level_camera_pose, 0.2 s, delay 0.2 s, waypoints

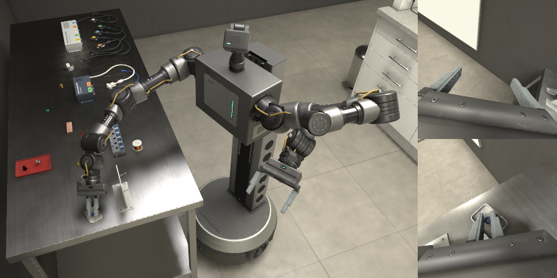R -457 1271 848, 3 68 -73, -100 0 -4, 15. L 183 918 666, -54 44 -72, -80 2 61, 110. Base. Camera 1291, 1 70 71, 100 -1 0
R386818462503568427400500496015 L546729417446544428420502561110 B500500500

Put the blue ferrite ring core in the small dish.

R386818462503568427400499495021 L546730417
